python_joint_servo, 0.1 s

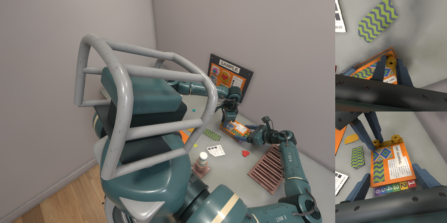R joints 62 30 -68 63 -62 64 -75, 564 -63 35, -1 82 -57, 100 0 -2, 92. L joints 81 12 -86 68 -99 90 -167, 536 36 49, -1 1 -100, 68 73 0, 23. Torso joints 338. Base. Camera -54 -208 774, 42 53 -73, 75 -66 -4
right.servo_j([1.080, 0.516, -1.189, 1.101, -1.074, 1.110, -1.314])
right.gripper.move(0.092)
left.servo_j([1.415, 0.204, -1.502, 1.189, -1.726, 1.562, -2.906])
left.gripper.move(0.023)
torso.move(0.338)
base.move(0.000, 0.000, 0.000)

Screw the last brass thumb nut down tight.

right.servo_j([1.078, 0.516, -1.188, 1.103, -1.076, 1.108, -1.328])
right.gripper.move(0.086)
left.servo_j([1.411, 0.206, -1.489, 1.184, -1.725, 1.564, -2.714])
left.gripper.move(0.033)
